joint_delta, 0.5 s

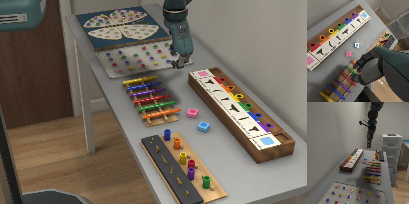R joints 17 41 112 24 62, 500 -95 188, -9 58 -81, 18 -79 -59, 16, tips 15 32 124, 21 62 125, 4 62 125. Torso joints 810. Base. Camera 211 -1149 747, 17 82 -55, 98 -21 -1

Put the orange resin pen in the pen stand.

R500489504508500501t500500500i500500500m500500500 T465
